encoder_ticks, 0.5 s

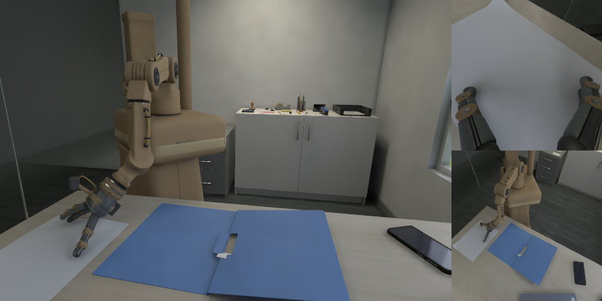R joints 35 88 80 -126 49 -121, 303 -344 756, -2 -74 -67, -100 -1 4, 106, tips 0 -80 111, 10 79 113, -10 81 111. Torso joints 489. Camera 949 -366 1107, -79 56 -26, 57 82 1
2450,3050,2954,615,2607,666,106,0,-80,111,10,79,113,-10,81,111,489

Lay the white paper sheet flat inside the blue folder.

2447,3042,2972,606,2613,670,106,0,-66,120,10,69,118,-10,70,118,489
